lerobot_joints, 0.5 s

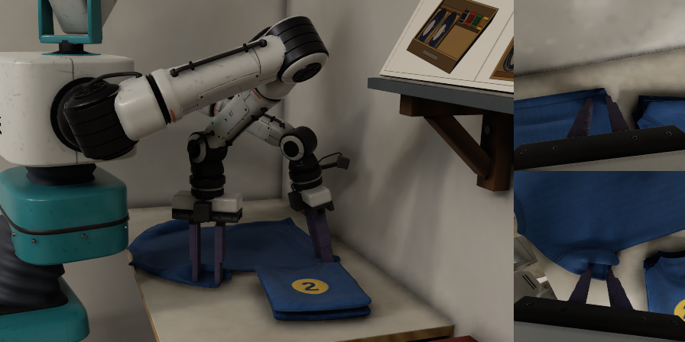R joints 112 14 -129 126 -90 51 55, 299 -72 19, 0 0 -100, 76 -65 0, 33. L joints 92 -10 -117 53 97 -60 51, 578 -79 17, 25 -6 -97, -24 -97 0, 31. Torso joints 338. Base. Camera -223 -1137 489, 50 84 -21, 86 -51 2
{"right_j1.pos": 112.2, "right_j2.pos": 14.5, "right_j3.pos": -128.7, "right_j4.pos": 125.9, "right_j5.pos": -89.9, "right_j6.pos": 51.5, "right_j7.pos": 54.8, "right_grip.pos": 26, "left_j1.pos": 92.3, "left_j2.pos": -9.9, "left_j3.pos": -117.2, "left_j4.pos": 53.4, "left_j5.pos": 96.8, "left_j6.pos": -59.7, "left_j7.pos": 50.6, "left_grip.pos": 24, "t1.pos": 337.6, "forward.pos": 0.0, "left.pos": 0.0, "turn_left.pos": 0.0}

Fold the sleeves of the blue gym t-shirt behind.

{"right_j1.pos": 111.7, "right_j2.pos": 13.5, "right_j3.pos": -128.7, "right_j4.pos": 126.0, "right_j5.pos": -90.7, "right_j6.pos": 51.3, "right_j7.pos": 56.3, "right_grip.pos": 16, "left_j1.pos": 91.6, "left_j2.pos": -9.3, "left_j3.pos": -117.3, "left_j4.pos": 53.2, "left_j5.pos": 96.4, "left_j6.pos": -59.1, "left_j7.pos": 50.1, "left_grip.pos": 17, "t1.pos": 337.4, "forward.pos": 0.0, "left.pos": 0.0, "turn_left.pos": 0.0}
